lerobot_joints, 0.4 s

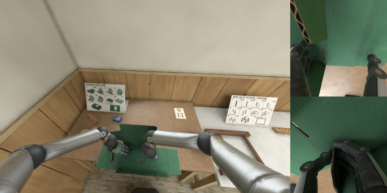R joints 47 13 -96 79 -65 -51 94, 411 -46 801, 20 -13 -97, 55 83 0, 0, tips 0 -15 145, 23 -3 142, 0 1 145, -23 2 146. L joints 40 41 -80 90 -54 -39 27, 431 213 808, 12 0 -99, 8 100 1, 126, tips 0 76 145, 23 -74 146, 0 -74 147, -23 -73 147. Torso joints 928. Base. Head 0 43. Camera 135 2 1661, 73 0 -68, 0 -100 0
{"right_j1.pos": 47.2, "right_j2.pos": 12.7, "right_j3.pos": -96.1, "right_j4.pos": 79.2, "right_j5.pos": -65.1, "right_j6.pos": -51.3, "right_j7.pos": 94.3, "right_grip.pos": 0, "right_thumb_x.pos": 0.0, "right_thumb_y.pos": -15.2, "right_thumb_z.pos": 144.6, "right_index_x.pos": 23.0, "right_index_y.pos": -2.8, "right_index_z.pos": 141.7, "right_middle_x.pos": 0.0, "right_middle_y.pos": 0.8, "right_middle_z.pos": 145.1, "right_ring_x.pos": -23.0, "right_ring_y.pos": 1.7, "right_ring_z.pos": 146.4, "left_j1.pos": 39.7, "left_j2.pos": 41.2, "left_j3.pos": -80.2, "left_j4.pos": 90.1, "left_j5.pos": -54.4, "left_j6.pos": -39.4, "left_j7.pos": 27.3, "left_grip.pos": 100, "left_thumb_x.pos": 0.0, "left_thumb_y.pos": 75.6, "left_thumb_z.pos": 145.3, "left_index_x.pos": 23.0, "left_index_y.pos": -73.8, "left_index_z.pos": 146.2, "left_middle_x.pos": 0.0, "left_middle_y.pos": -73.9, "left_middle_z.pos": 146.6, "left_ring_x.pos": -23.0, "left_ring_y.pos": -73.2, "left_ring_z.pos": 147.3, "t1.pos": 928.4, "forward.pos": 0.0, "left.pos": 0.0, "turn_left.pos": 0.0, "pan.pos": 0.1, "tilt.pos": 42.9}

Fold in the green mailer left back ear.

{"right_j1.pos": 46.8, "right_j2.pos": 12.7, "right_j3.pos": -97.4, "right_j4.pos": 78.2, "right_j5.pos": -62.7, "right_j6.pos": -51.7, "right_j7.pos": 93.0, "right_grip.pos": 0, "right_thumb_x.pos": 0.0, "right_thumb_y.pos": -1.5, "right_thumb_z.pos": 139.1, "right_index_x.pos": 23.0, "right_index_y.pos": -4.6, "right_index_z.pos": 143.3, "right_middle_x.pos": 0.0, "right_middle_y.pos": -3.5, "right_middle_z.pos": 143.1, "right_ring_x.pos": -23.0, "right_ring_y.pos": -4.7, "right_ring_z.pos": 143.5, "left_j1.pos": 40.0, "left_j2.pos": 39.0, "left_j3.pos": -79.9, "left_j4.pos": 88.7, "left_j5.pos": -55.4, "left_j6.pos": -40.0, "left_j7.pos": 28.1, "left_grip.pos": 100, "left_thumb_x.pos": 0.0, "left_thumb_y.pos": 75.7, "left_thumb_z.pos": 145.2, "left_index_x.pos": 23.0, "left_index_y.pos": -73.8, "left_index_z.pos": 146.1, "left_middle_x.pos": 0.0, "left_middle_y.pos": -74.0, "left_middle_z.pos": 147.3, "left_ring_x.pos": -23.0, "left_ring_y.pos": -76.4, "left_ring_z.pos": 145.6, "t1.pos": 927.5, "forward.pos": 0.1, "left.pos": 0.1, "turn_left.pos": 0.0, "pan.pos": 0.1, "tilt.pos": 42.9}
